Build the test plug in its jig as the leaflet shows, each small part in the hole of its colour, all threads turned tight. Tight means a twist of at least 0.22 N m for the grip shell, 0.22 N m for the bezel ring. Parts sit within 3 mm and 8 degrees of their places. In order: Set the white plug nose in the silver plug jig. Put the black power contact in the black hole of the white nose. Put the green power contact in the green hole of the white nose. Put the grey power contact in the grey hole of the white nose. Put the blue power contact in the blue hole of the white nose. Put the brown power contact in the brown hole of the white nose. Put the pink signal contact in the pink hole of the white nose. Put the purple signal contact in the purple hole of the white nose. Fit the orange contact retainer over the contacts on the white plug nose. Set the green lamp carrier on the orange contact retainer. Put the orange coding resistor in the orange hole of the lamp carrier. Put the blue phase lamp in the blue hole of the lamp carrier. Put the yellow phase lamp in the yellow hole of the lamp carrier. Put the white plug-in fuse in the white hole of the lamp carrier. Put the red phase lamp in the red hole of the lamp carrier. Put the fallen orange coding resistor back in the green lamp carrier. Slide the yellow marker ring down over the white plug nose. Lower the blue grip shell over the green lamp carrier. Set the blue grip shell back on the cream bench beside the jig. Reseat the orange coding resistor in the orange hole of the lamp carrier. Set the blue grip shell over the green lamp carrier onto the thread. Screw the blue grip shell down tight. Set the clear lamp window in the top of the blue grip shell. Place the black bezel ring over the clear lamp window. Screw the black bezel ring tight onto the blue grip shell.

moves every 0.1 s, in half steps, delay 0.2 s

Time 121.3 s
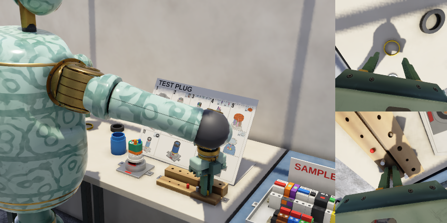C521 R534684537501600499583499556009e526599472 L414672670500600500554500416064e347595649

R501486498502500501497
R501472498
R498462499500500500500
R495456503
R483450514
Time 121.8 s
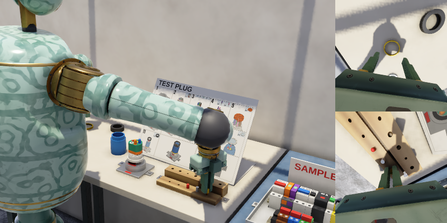C521 R534680536501600500583499556009e526597470 L414672670500600500554500416064e347595649

R462450528
R442458547
R427466559
R420470563
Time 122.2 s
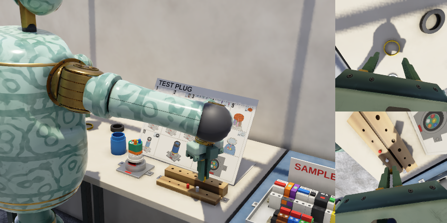C521 R529670541501600500583499556009e527594473 L414672669500600500554500416064e347595649

R420470563
R423472560
R422472562
R422472562
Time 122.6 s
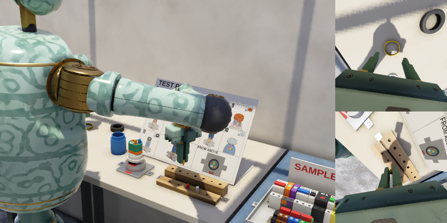C521 R511663555501600500583499556009e528594489 L414672670500600500554500416064e347595649

R420470563
R421470561
R422472562
R425472561
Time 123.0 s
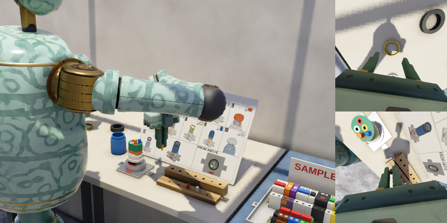C521 R493657569501600500583499556009e525593508 L414672670500600500554500416064e347595649

R431478554
R450496541
R472518523
R487534509
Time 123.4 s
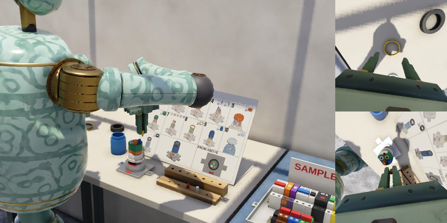C521 R477652582501600500583499556009e519592524 L413672670500600500554500416064e347595649

R498538501
R500524500
hold
R499500498
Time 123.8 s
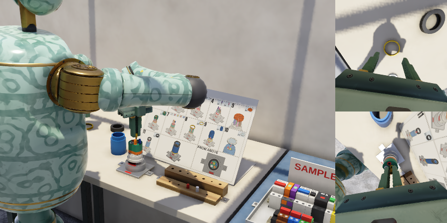C521 R475659584501600500583499556009e517596526 L414672670500600500554500416064e347595649

R499500498
hold
hold
R500502500
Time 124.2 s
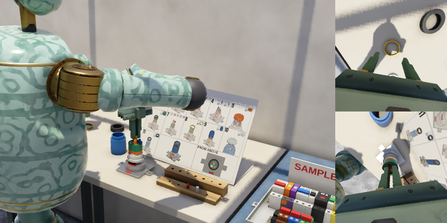C521 R475659584501600501583499556009e517597526 L414672670500600500554500416064e347595648

R500506500
R501508498
R501506498
R500504500
hold
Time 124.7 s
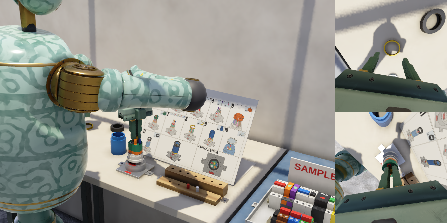C521 R475661584500600500583499556009e517597525 L414672670500600500554500416064e347595649

hold
hold
R500504500
R500510500
hold
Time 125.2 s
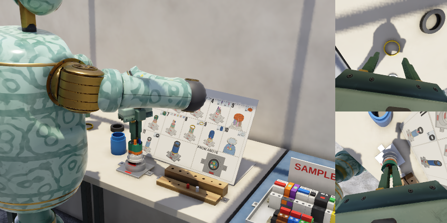C521 R475661584501600501583499556009e517598526 L414672670500600500554500416064e347595649

R499504498500500500508
hold
hold
hold
